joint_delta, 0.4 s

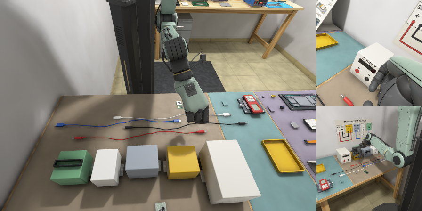R joints 55 -10 114 19 -66 -13, 405 -300 104, 16 11 -98, 76 -64 5, 11, tips 22 35 128, 24 77 131, 8 52 89, -13 48 80. Torso joints 729. Base. Camera 453 -673 564, -33 56 -76, 84 54 3

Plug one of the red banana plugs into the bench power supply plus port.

R459515401426595662501t500500500i500500500m501500500r500500500 B500500500
